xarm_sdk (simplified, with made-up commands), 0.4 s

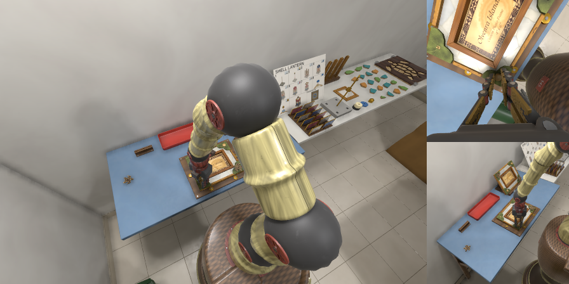R 374 12 58, 0 0 -100, -91 -42 0, 16. Base. Camera 37 154 899, 50 -30 -81, -52 -86 0
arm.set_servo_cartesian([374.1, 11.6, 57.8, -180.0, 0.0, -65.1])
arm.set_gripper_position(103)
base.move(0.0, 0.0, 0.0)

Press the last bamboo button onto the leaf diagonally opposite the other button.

arm.set_servo_cartesian([373.8, 11.6, 47.8, -180.0, 0.1, -65.1])
arm.set_gripper_position(0)
base.move(0.0, 0.1, 0.0)
